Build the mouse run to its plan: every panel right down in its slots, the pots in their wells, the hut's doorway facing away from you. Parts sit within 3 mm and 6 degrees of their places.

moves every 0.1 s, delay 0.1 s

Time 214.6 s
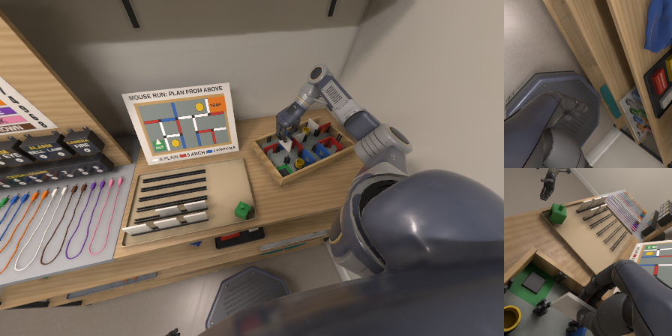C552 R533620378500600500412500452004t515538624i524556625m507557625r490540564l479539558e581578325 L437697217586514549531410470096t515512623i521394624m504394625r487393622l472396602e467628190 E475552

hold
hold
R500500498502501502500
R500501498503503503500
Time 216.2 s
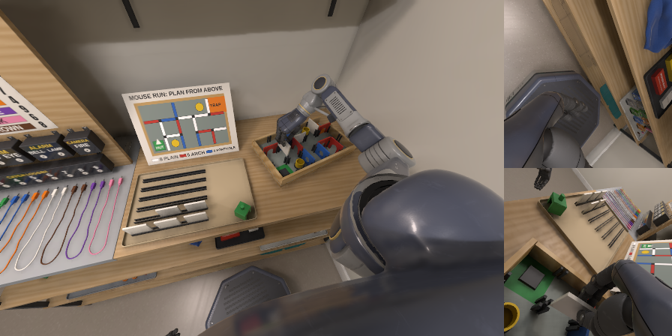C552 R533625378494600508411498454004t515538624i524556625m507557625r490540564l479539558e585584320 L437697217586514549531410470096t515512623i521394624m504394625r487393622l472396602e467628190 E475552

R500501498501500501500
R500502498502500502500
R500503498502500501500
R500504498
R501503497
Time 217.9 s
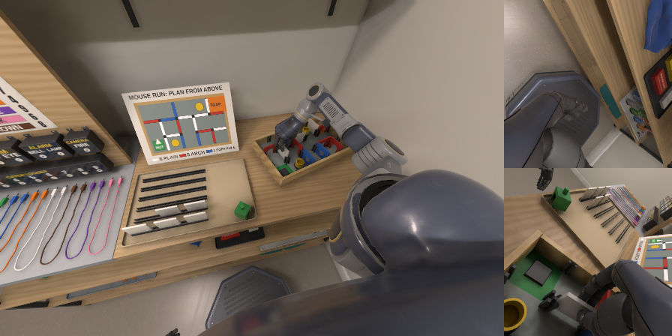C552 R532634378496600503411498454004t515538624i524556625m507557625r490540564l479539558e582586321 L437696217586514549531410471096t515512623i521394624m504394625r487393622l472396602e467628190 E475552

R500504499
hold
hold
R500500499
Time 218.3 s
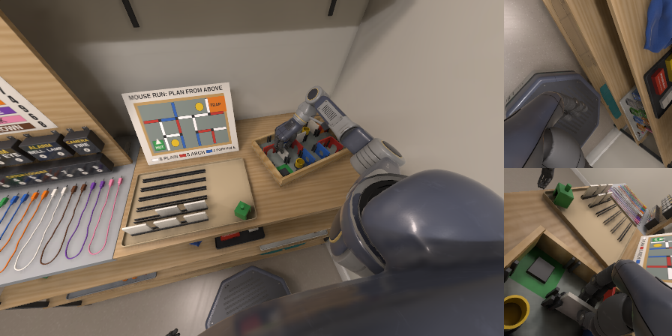C552 R532636378496600503411498454004t515537625i524556625m507556625r490540564l479539558e581587321 L437696217586514549531410470096t515512623i521394624m504394625r487393622l472396602e467628190 E475552

hold
Rt500502500
Rt500501500i500499500
Rt500499500i500501500m500501500
Rt500498500i500502500m500503500
Rt500496500i500504500m500504500
Rt500495500i500505500m500505500
Rr500500501l500500501
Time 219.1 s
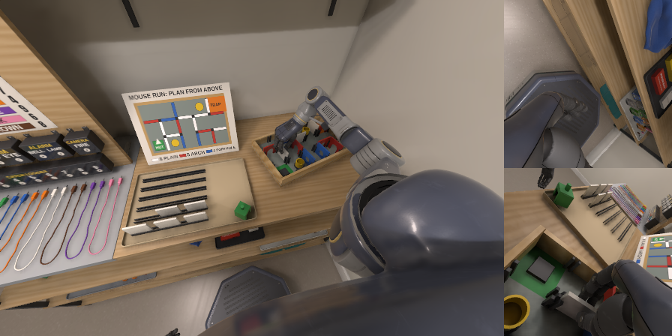C552 R533636378497600503411498454012t514534625i524560625m507561625r490540564l479539558e581587321 L437696217586514549531410470096t515512623i521394624m504394625r487393622l472396602e467628190 E475552

Rr500500502
Ri500501500l500500502
hold
R499497499
R499490499m499500500
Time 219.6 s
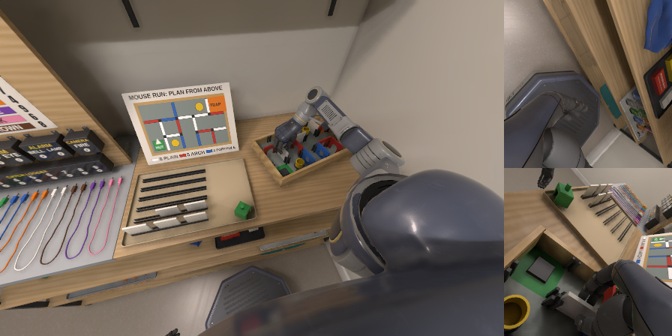C552 R532636378497600503411498454016t514532625i524562625m507563625r490540566l478539560e581587321 L437696217586514549531410470096t515512623i521394624m504394625r487393622l472396602e467628190 E475552

R499482498
R499478497500501500500
R495478496499503500500
R483486489498508501500e506501495
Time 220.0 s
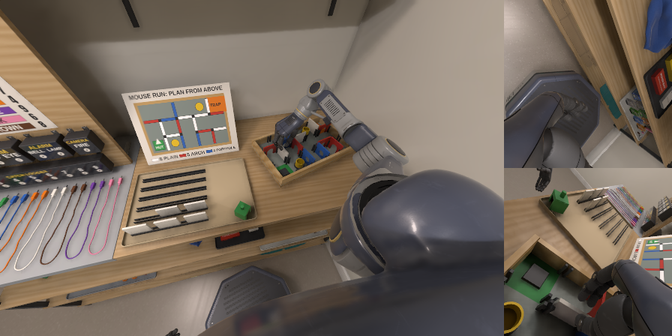C552 R531628378496600502410498456016t514532625i524562625m506563625r490540566l478539560e583585322 L437696217586514549531410470096t515512623i521394624m504394625r487393622l472396602e467628190 E475552

R470495480496514502500e508511489
R457500471494520502500e508520483
R448500466493525503500e506524481
R445499464493527504500e504524482
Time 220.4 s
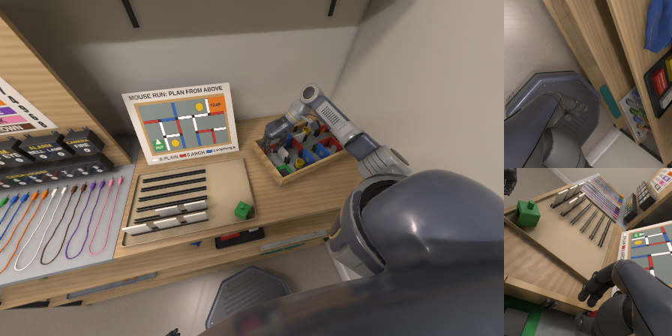C552 R514627366494600496402493484016t514532625i524562625m506563625r490540566l478539560e586592315 L437697217586514549531410470096t515512623i521394624m504394625r487393622l472396602e467628190 E475552

R444499463493527504500e501521485
R444499463493527504500e496518490
R444499464493527504500e492515495
R444500463493527504500
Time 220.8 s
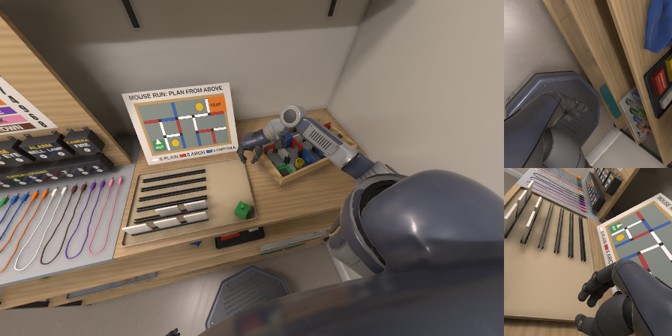C552 R486627348485598489405489530016t514532625i524562625m506563625r490540566l478539560e585600311 L437697217586514549531410471096t515512623i521394624m504394625r487393622l472396602e467628190 E475552

R444500463492527504500
R445500463492528504500
R444499463493528504500
R444499463493527503500
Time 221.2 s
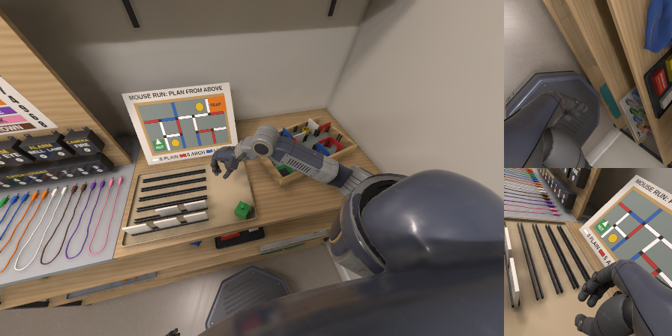C552 R465627333475596486423489562016t514532625i524562625m506563625r490540566l478539560e571607314 L437697217586514549531410471096t515512623i521394624m504394625r487393622l472396602e467628190 E475552

R445500464493527503500
R446500464493527503500e430512506
R448500465493527504500e428504504
R452504467494525503500e431501498
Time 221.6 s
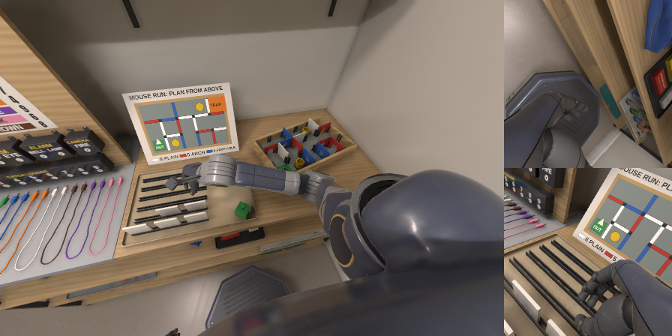C552 R438627316465593488458496591016t514532625i524562625m506563625r490540566l478539560e541613317 L437697217586514549531410470096t515512623i521394624m504394625r487393622l472396602e467628191 E475552

R457509470495522503500e438499491
R469511478497515502500
R484511488498508502500
R495507495499504501500
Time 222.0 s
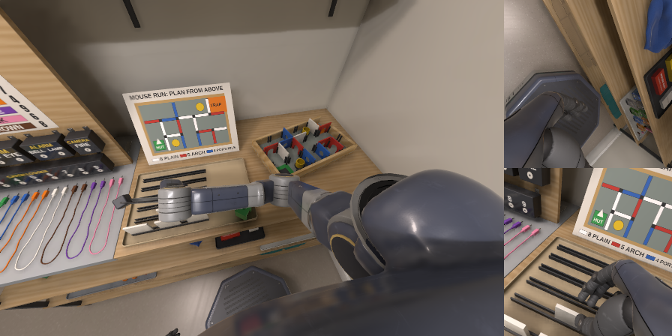C552 R427631308461592491476499597016t514532625i524562625m506563625r490540566l478539560e523613313 L437697217586514549531410470096t515512623i521394624m504394625r487393622l472396602e468628191 E475552

hold
R501500500
hold
hold
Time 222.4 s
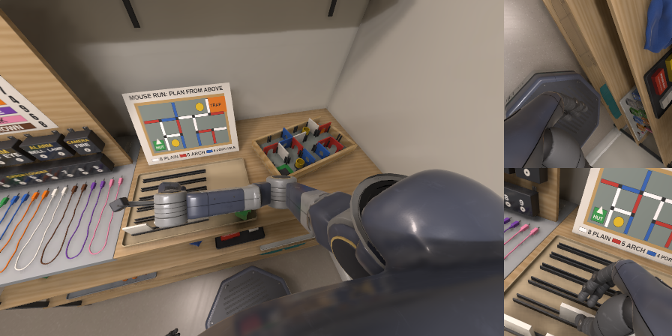C552 R426632308461591491477500597016t514532625i524562625m506563625r490540566l478539560e522613312 L437697217586514549531410470096t515512623i521394624m504394625r487393622l472396602e467628191 E475552

hold
R502499499
R502499500
R502499500
hold
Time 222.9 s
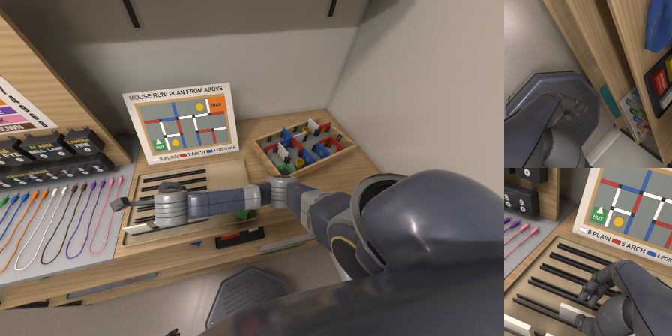C552 R427632308461591491477500597016t514532625i524562625m506563625r490540566l478539560e522613312 L437697217586514549531410470096t515512623i521394624m504394625r487393622l472396602e467628191 E475552

hold
R501509499t501506500i500495500m500495500
R501519499
R501518499t500506500i500494500m500495500
R501511499t500505500i500494500m500495500
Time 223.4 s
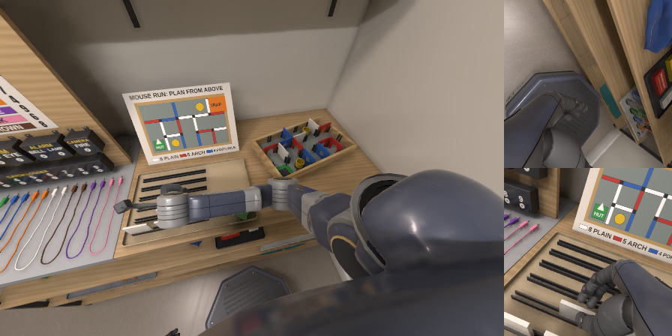C552 R427637308461592491477500597007t515537625i524558626m506558625r490540566l478539560e524616310 L437697217586514549531410470096t515512623i521394624m504394625r487393622l472396602e467628191 E475552

R501505499t500505500i500494500m500495500
Rt500502499i499498499m500499500
Rt500504498i499498499m500500499l501500499
R501499499t500505498r500500499
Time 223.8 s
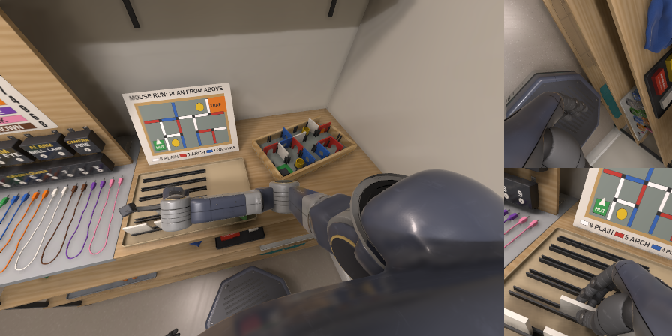C552 R427639308461591491477500597003t515537625i524555626m506556626r490540566l478539560e524616310 L437697217586514549531410470096t515512623i521394624m504394625r487393622l472396602e467628191 E475552

R501491500r500500498l500500498e498495505
R501480500e494492508
R501465500e489487510
R502455499e485483512
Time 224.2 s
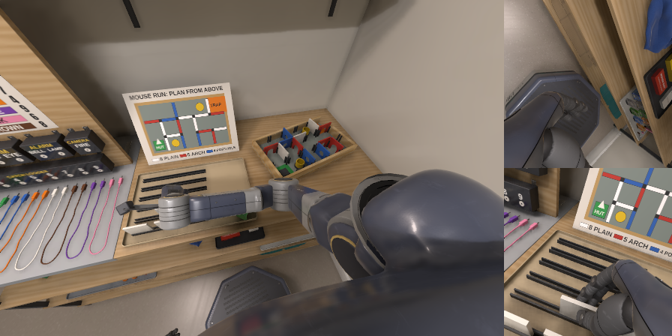C552 R427633308461591491477500597003t515538625i524555626m506557625r490540564l478539558e522613313 L437697217586514549531410470096t515512623i521394624m504394625r487393622l472396602e467628191 E475552

R510460504500502500500e492486511
R520474510500505500500e504494508
R535487520500509500500e520503504
R548495528500512500500e534511501
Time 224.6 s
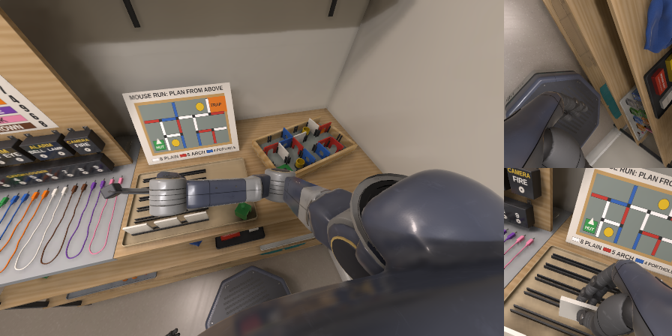C552 R433619312460591493482500598003t515538625i524555626m506557625r490540564l478539558e524610316 L437697217586514549531410470096t515512623i521394624m504394625r487393622l472396602e468628191 E475552

R555499531500514500500e541514497
R557500532500515500500e542513494
R557500533500515500500e542512491
R558500533500515499500e541511488
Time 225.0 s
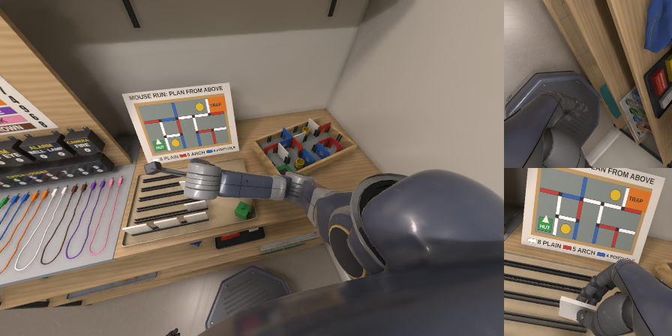C552 R456618326459591501503500600003t515538625i524555626m506557625r490540564l478539558e542616314 L437697217586514549531410470096t515512623i521394624m504394625r487393622l472396602e467628190 E475552

R558500533500515499500e539510485
R557500533500515500500e537509483
R557500532500515500500e534508482
R557500532500515499500e530506481
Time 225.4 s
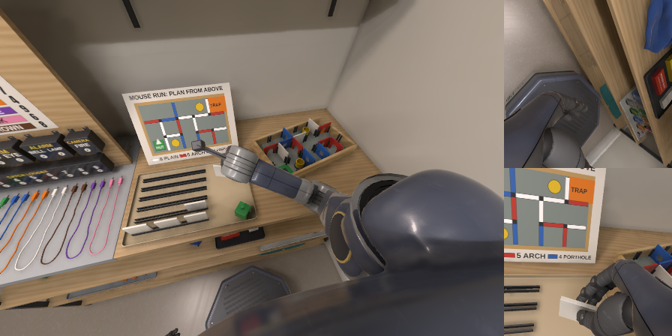C552 R484618344460591511528501596003t515538625i524555626m506557625r490540564l478539558e558620307 L437697217586514549531410470096t515512623i521394624m504394625r487393622l472396602e467628191 E475552

R556500533500515499500e526504481
R556499533501515499500e523502483
R557499533501515500500e520501486
R557499532500515500500e518500489
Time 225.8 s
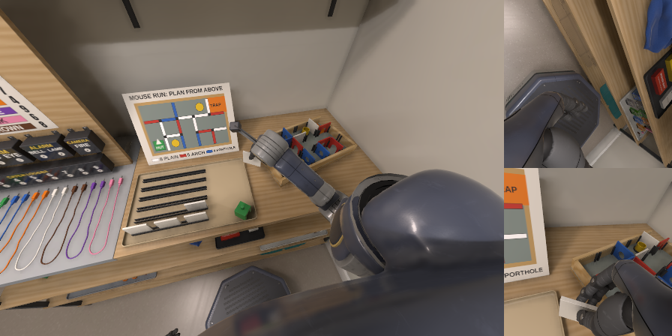C552 R505619357464591519547500588003t515538625i524555626m506557625r490540564l478539558e569621299 L437697217586514549531410470096t515512623i521394624m504394625r487393622l472396602e467628191 E475552

R556499532500515500500e515497492
R556499533500515499500e514495495
R556500533501515499500e513494498
R556499533501515500500e513493501
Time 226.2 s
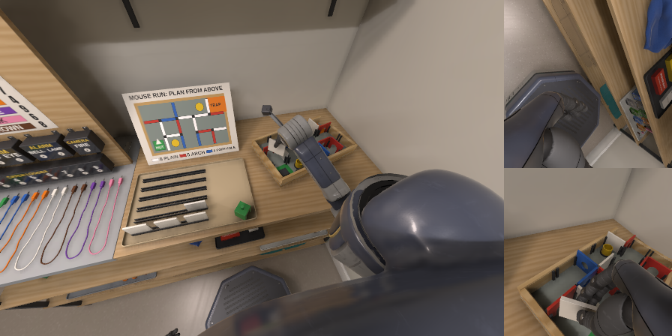C552 R530619373469591526565501576003t515538625i524555626m506557625r490540564l478539558e575619297 L437697217586514549531410470096t515512623i521394624m504394625r487393622l472396602e467628191 E475552

R556499533500515500500e512491505
R555499532500515500500e511488507
R553500531501515499500e509488508
R548500528501514499500e508488509
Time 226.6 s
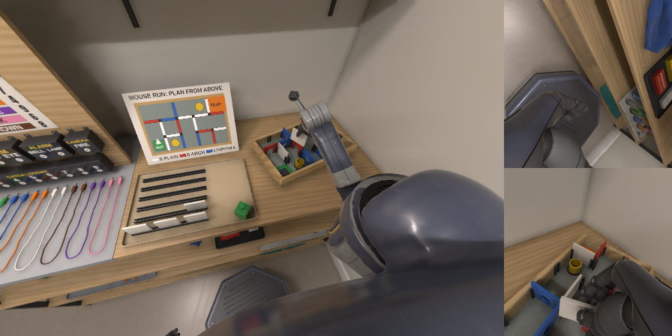C552 R554619388475591532580501559003t515538625i524555626m506557625r490540564l478539558e580614300 L437697217586514549531410470096t515512623i521394624m504394625r487393622l472396602e467628190 E475552

R535500520501510500500
R521500512501506500500
R509500505
hold
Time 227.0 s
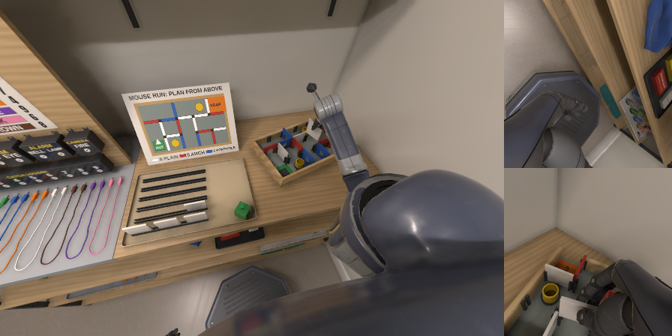C552 R568620397480591535588501548003t515538625i524555626m506557625r490540564l478539558e581611302 L437697217586514549531410470096t515512623i521394624m504394625r487393622l472396602e467628190 E475552

R499499499
hold
hold
hold
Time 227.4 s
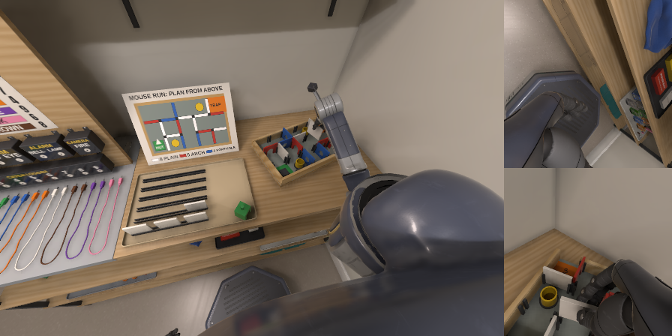C552 R568620397480591536588500548003t515538625i524555626m506557625r490540564l478539558e581612302 L437697217586514549531410470096t515512623i521394624m504394625r487393622l472396602e467628190 E475552

R499499498
R498499498
hold
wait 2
R499500499500505499500
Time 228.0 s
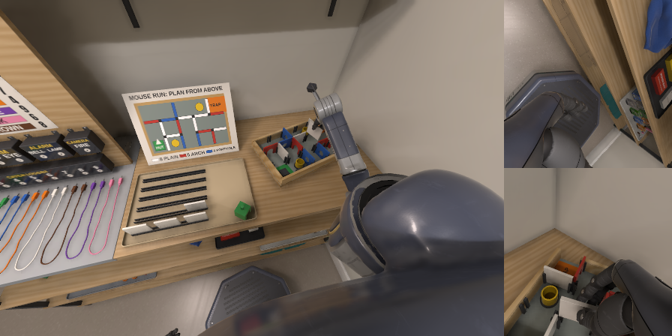C552 R568620397480591536588500548003t515538625i524555626m506557625r490540564l478539558e581612302 L437697217586514549531410470096t515512623i521394624m504394625r487393622l472396602e467628190 E475552

R499501499501510498500
R498502499501507499500
R499503499
R501505498
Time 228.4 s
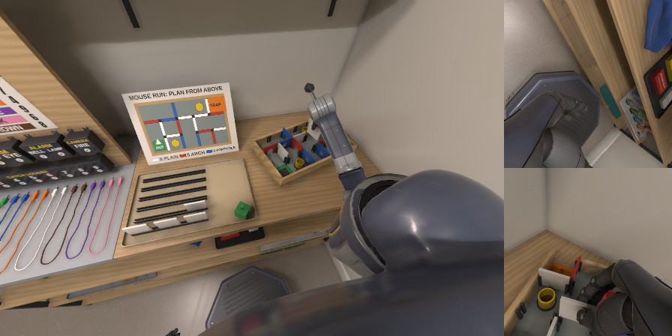C552 R568621397485591538592498540003t515538625i524555626m506557625r490540564l478539558e579612303 L437697217586514549531410471096t515512623i521394624m504394625r487393622l472396602e467628190 E475552

R501507497502500501500
R501508497504500502500
R501508497505500502500
R500505497
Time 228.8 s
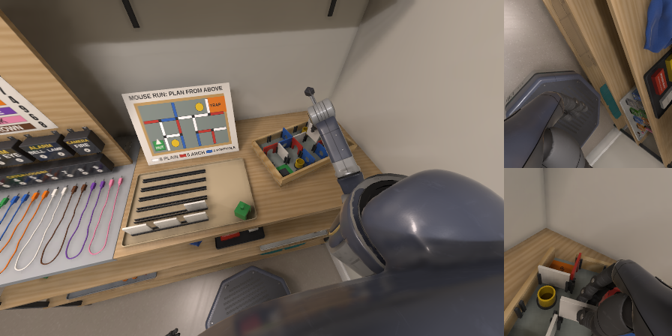C552 R568624397483589542592499540003t515538625i524555626m506557625r490540564l478539558e578616299 L437697217586514549531410471096t515512623i521394624m504394625r487393622l472396602e467628190 E475552

R500501498501500501500
hold
hold
R500501499501501500500
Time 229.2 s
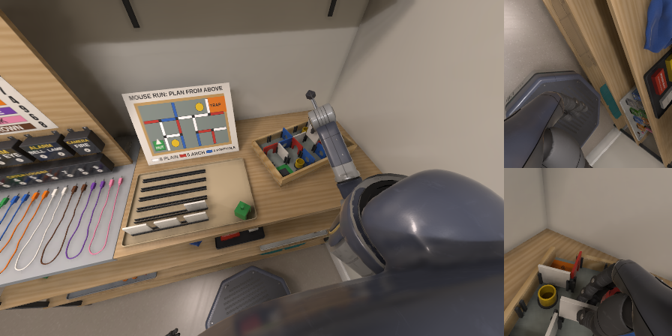C552 R568625397482588543592499540003t515538625i524555626m506557625r490540564l478539558e578616298 L437697217586514549531410470096t515512623i521394624m504394625r487393622l472396602e467628190 E475552

R500503498502501501500
R499504498502500501500e501503494
R500503498502500501500
R501501497501500500500
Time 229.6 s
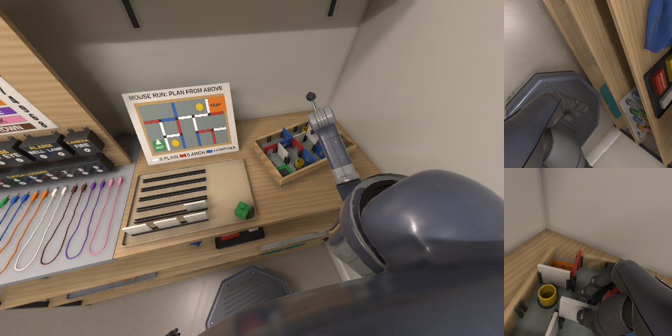C552 R568627396481587545592499539003t515538625i524555626m506557625r490540564l478539558e578618296 L437697217586514549531410470096t515512623i521394624m504394625r487393622l472396602e467628190 E475552

R501500497499500499500
R500500499497500499500
R499500501497500498500
R499501501497500498500
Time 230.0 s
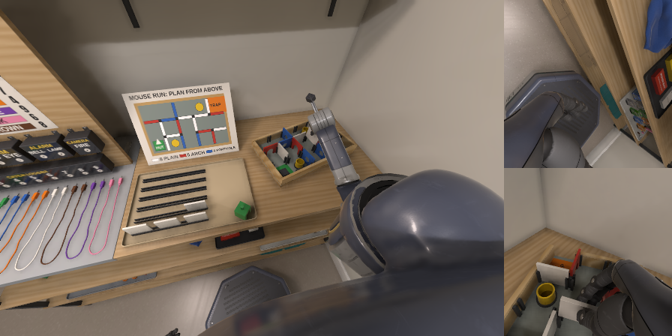C552 R568627396482588543592499539003t515538625i524555626m506557625r490540564l478539558e578617297 L437697217586514549531410470096t515512623i521394624m504394625r487393622l472396602e467628190 E475552

R499504500497500498500
R499506500498500499500
R499508500498500499500
R499510500
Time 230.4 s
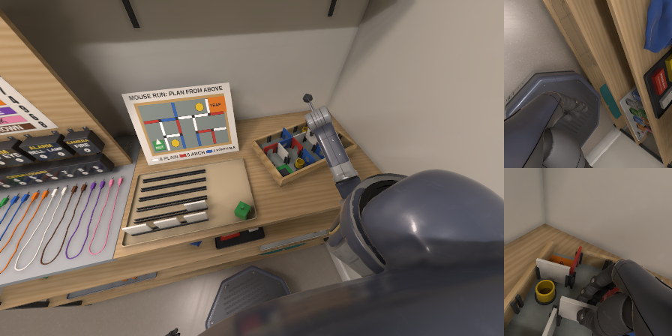C552 R568630397484590540592499539003t515538625i524555626m506557625r490540564l478539558e577616299 L437697217586514549531410470096t515512623i521394624m504394625r487393622l472396602e467628190 E475552

R499511500499500499500
R499511500
R500510499
R500507499
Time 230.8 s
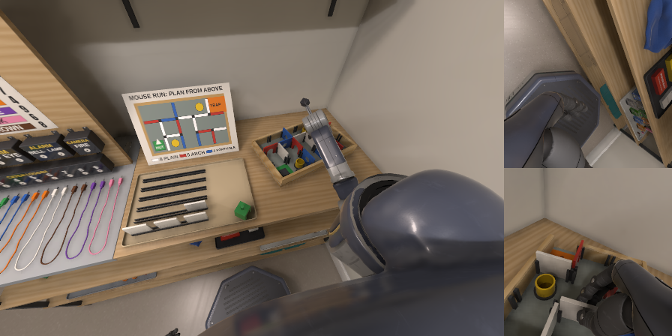C552 R568635397485591538592498539003t515538625i524555626m506557625r490540564l478539558e576618298 L437697217586514549531410470096t515512623i521394624m504394625r487393622l472396602e467628190 E475552

R500504499
hold
hold
hold
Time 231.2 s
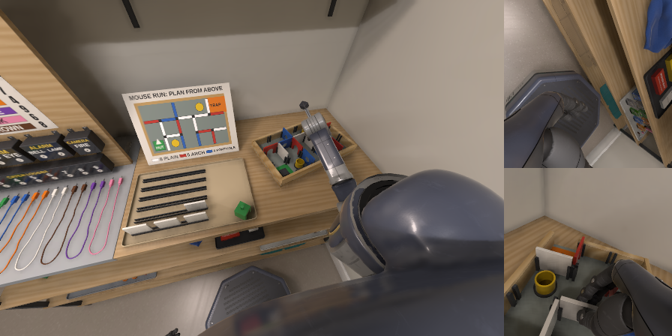C552 R568636397486591539592498539003t515538625i524555626m506557625r490540564l478539558e576618297 L437697217586514549531410470096t515512623i521394624m504394625r487393622l472396602e467628191 E475552

Rt501502500i500499500
Rt500499500i500499500m500499500
Rt500498500i500501500m500502500
Rt500497500i500503500m500503500
Rt500497500i500505500m500505500
Rt500495500i500507500m500505500r500500501l500500501
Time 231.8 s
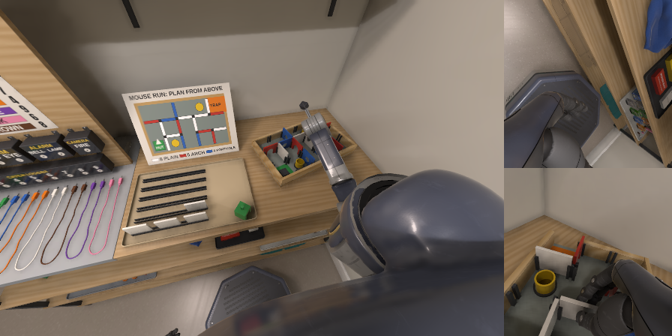C552 R568637397485591538592498539008t515535625i524557626m506559625r490540564l478539558e576618297 L437697217586514549531410470096t515512623i521394624m504394625r487393622l472396602e467628190 E475552

R500499499m500502500
Ri500502499r500500502l500500501
Rl501500501
hold
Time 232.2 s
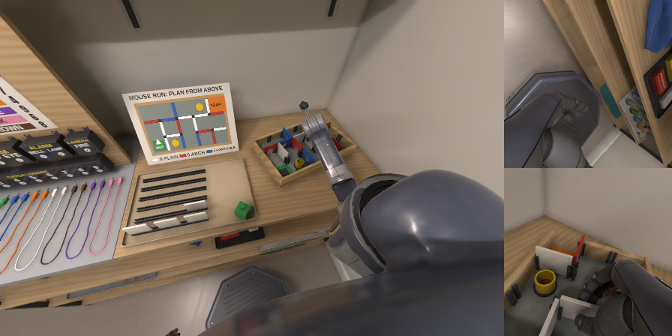C552 R568637397486591538592498539016t515531625i524562625m506562625r490540565l478539559e576618297 L437697217586514549531410470096t515512623i521394624m504394625r487393622l472396602e467628190 E475552

R500495499
R500486499e506494505
R500479499
R500475498500499500500
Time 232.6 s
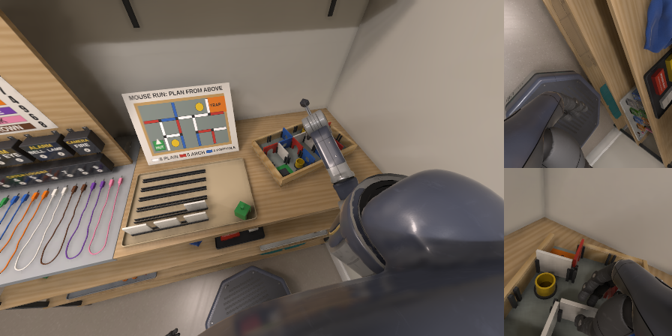C552 R568630397485591538592498539016t515531625i524562625m506562625r490540566l479539559e577616299 L437697217586514549531410470096t515512623i521394624m504394625r487393622l472396602e467628190 E475552

R495480496500495500500
R489490492500489498500
R484498488500482497500
R478499484500475496500e507507480
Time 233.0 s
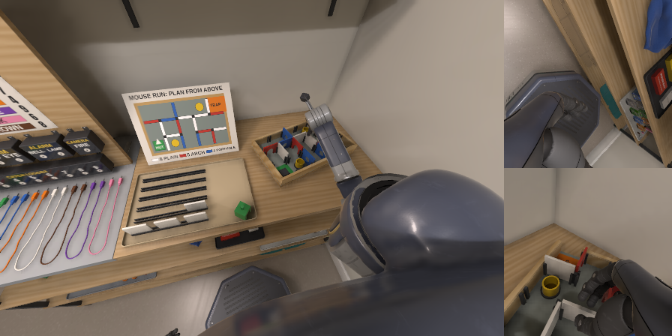C552 R563627394482592536584496554016t515531625i524562625m506562625r490540566l479539559e579617297 L437697217586514549531410471096t515512623i521394624m504394625r487393622l472396602e467628190 E475552

R474499482500471495500
R473499481500470495500
R473499481499470495500
R472499481499469495500e508500485
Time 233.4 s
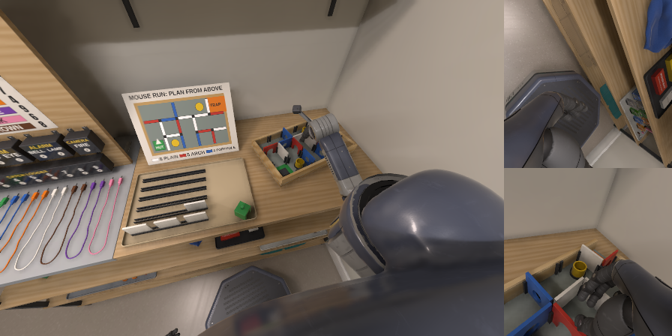C552 R551627386475594525552491585016t515531625i524562625m506562625r490540566l479539559e581619288 L437697217586514549531410470096t515512623i521394624m504394625r487393622l472396602e467628191 E475552

R472499481500469495500e510497488
R472499481500470495500e510496491
R472499481500470495500e510494496
R472499481500469495500
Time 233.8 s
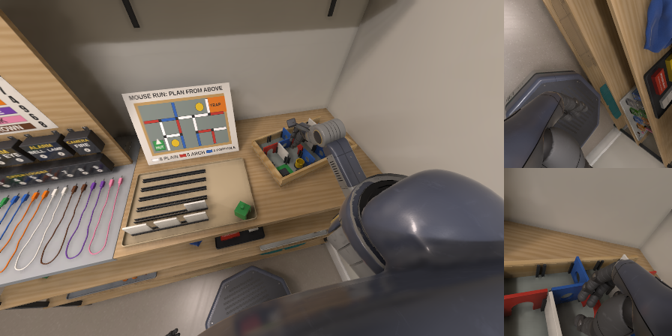C552 R539627377474596513508488599016t515531625i524562625m506562625r490540566l479539559e586618284 L437697217586514549531410470096t515512623i521394624m504394625r487393622l472396602e467628191 E475552

R472499481499470495500
R472499482499470495500
R471500482499469495500
R471499481500469495500e508486515
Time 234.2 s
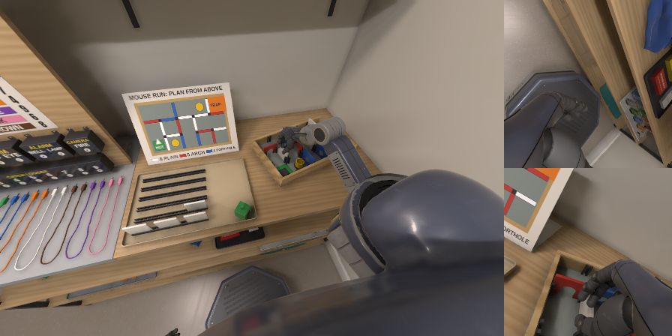C552 R527627369479598501461491592016t515531625i524562625m506562625r490540566l479539559e589613288 L437697217586514549531410470096t515512623i521394624m504394625r487393622l472396602e467628191 E475552

R472499481500470495500e507485517
R471499481500470495500
R471500481500470495500
R472500481500471495500
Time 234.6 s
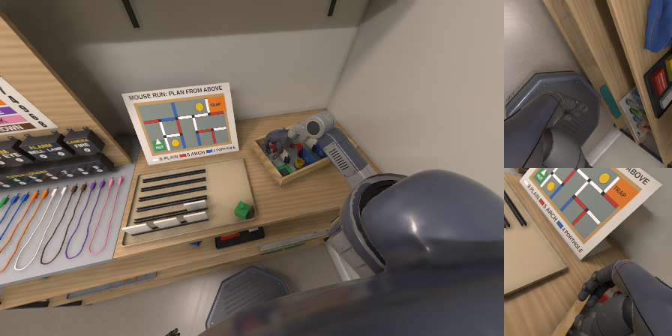C552 R513627359490599493420496560016t515531625i524562625m506562625r490540566l479539559e591607296 L437697217586514549531410470096t515512623i521394624m504394625r487393622l472396602e467628190 E475552

R472499481500472497500
R473499482502472499500
R474499481503471501500e491494517
R473499480504471502500e490495517
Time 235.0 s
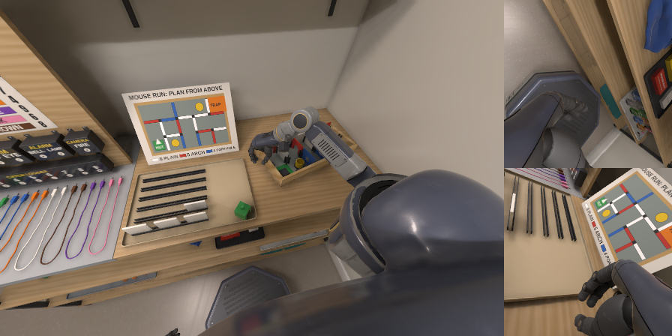C552 R503627352494600493404496526016t515531625i524562625m506562625r490540566l479539559e587604305 L437697217586514549531410470096t515512623i521394624m504394625r487393622l472396602e467628190 E475552

R472500479504470503500e487497517
R472500479504470504500e484497517
R473499480504470504500
R473499480504470503500
